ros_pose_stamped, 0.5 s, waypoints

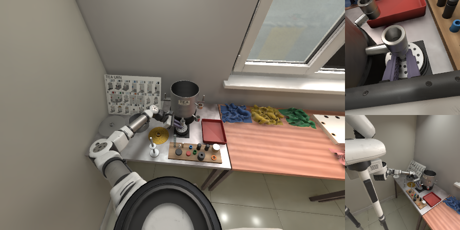R 753 -104 60, -14 -81 -58, -99 17 1, 15. Base. Camera 249 -6 743, 66 -5 -74, -8 -100 0
pose: {position: {x: 0.7530, y: -0.1038, z: 0.0603}, orientation: {x: 0.575, y: -0.677, z: 0.295, w: 0.353}}
gripper: {position: 0.0150}
base: {forward: 0.0000, left: 0.0000, turn_left: 0.000}

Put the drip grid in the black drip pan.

pose: {position: {x: 0.7498, y: -0.1079, z: 0.0528}, orientation: {x: 0.572, y: -0.677, z: 0.296, w: 0.355}}
gripper: {position: 0.0113}
base: {forward: -0.0001, left: 0.0003, turn_left: 0.000}
